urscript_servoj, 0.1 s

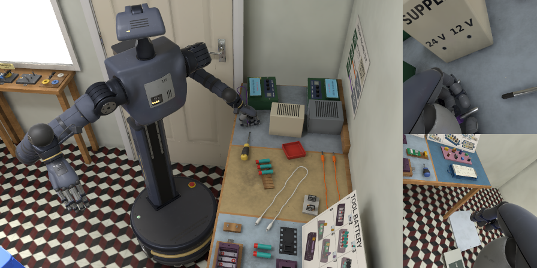R joints -16 70 57 120 81 -98 13, 378 -474 384, 0 0 -100, 100 0 0, 96, tips 15 -12 123, 21 106 124, 4 106 125, -13 107 122, -28 104 102. L joints -57 12 26 131 0 -56 61, 172 439 -3, 2 -7 -100, -50 -86 5, 6, tips 17 -32 107, 18 -63 108, 6 -43 74, -10 -40 66, -21 -39 59. Torso joints 761. Base. Camera 1248 -531 1311, -62 39 -68, 59 81 -7
servoj([-0.2754, 1.2248, 0.9862, 2.0992, 1.4097, -1.7050, 0.2341]) # right
rq_move(0) # right
set_thumb([0.015, -0.012, 0.123]) # right
set_index([0.021, 0.106, 0.124]) # right
set_middle([0.004, 0.106, 0.125]) # right
set_ring([-0.013, 0.107, 0.122]) # right
set_little([-0.028, 0.104, 0.102]) # right
servoj([-1.0023, 0.2127, 0.4515, 2.2798, 0.0023, -0.9849, 1.0699]) # left
rq_move(239) # left
set_thumb([0.017, -0.032, 0.107]) # left
set_index([0.018, -0.063, 0.108]) # left
set_middle([0.006, -0.043, 0.074]) # left
set_ring([-0.010, -0.040, 0.066]) # left
set_little([-0.021, -0.039, 0.059]) # left
set_torso([0.761])
set_base([0.000, 0.000, 0.0000])

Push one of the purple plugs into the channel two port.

servoj([-1.0035, 0.2125, 0.4508, 2.2786, 0.0046, -0.9858, 1.0698]) # left
rq_move(249) # left
set_thumb([0.017, -0.033, 0.106]) # left
set_index([0.019, -0.058, 0.108]) # left
set_ring([-0.010, -0.040, 0.067]) # left
